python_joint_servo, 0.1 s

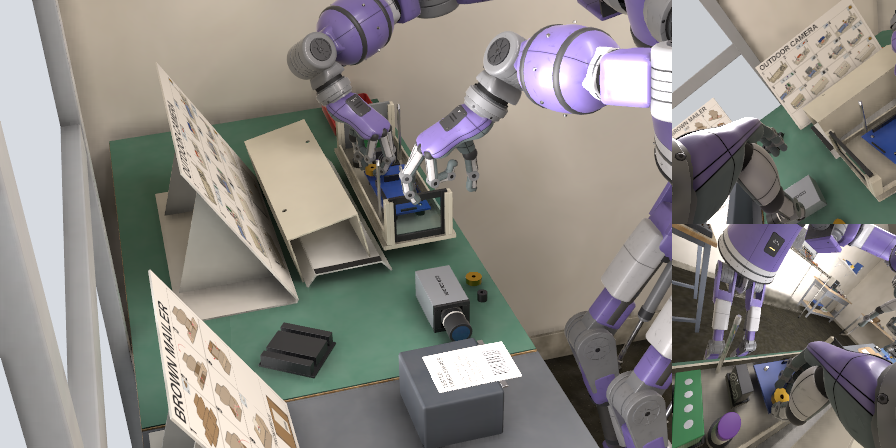R joints 100 32 -87 63 119 -89 -103, 507 -140 37, 0 0 -100, -66 75 0, 17, tips 15 30 125, 24 62 125, 6 63 125, -10 43 55. L joints 135 54 -114 128 58 -68 82, 473 156 146, 0 0 -100, -100 1 0, 75, tips 15 -2 125, 24 -92 126, 6 -92 125, -10 -40 66. Torso joints 461. Base. Camera 908 1471 959, -17 -83 -53, -97 24 -6
right.servo_j([1.749, 0.554, -1.526, 1.098, 2.075, -1.558, -1.792])
right.gripper.move(0.017)
right.move_thumb(0.015, 0.030, 0.125)
right.move_index(0.024, 0.062, 0.125)
right.move_middle(0.006, 0.063, 0.125)
right.move_ring(-0.010, 0.043, 0.055)
left.servo_j([2.349, 0.937, -1.997, 2.241, 1.020, -1.193, 1.435])
left.gripper.move(0.075)
left.move_thumb(0.015, -0.002, 0.125)
left.move_index(0.024, -0.092, 0.126)
left.move_middle(0.006, -0.092, 0.125)
left.move_ring(-0.010, -0.040, 0.066)
torso.move(0.461)
base.move(0.000, 0.000, 0.000)

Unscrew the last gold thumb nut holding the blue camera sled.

right.servo_j([1.749, 0.554, -1.526, 1.101, 2.073, -1.556, -1.784])
right.gripper.move(0.002)
right.move_thumb(0.014, 0.037, 0.123)
right.move_index(0.024, 0.060, 0.124)
right.move_middle(0.006, 0.059, 0.124)
right.move_ring(-0.010, 0.043, 0.056)
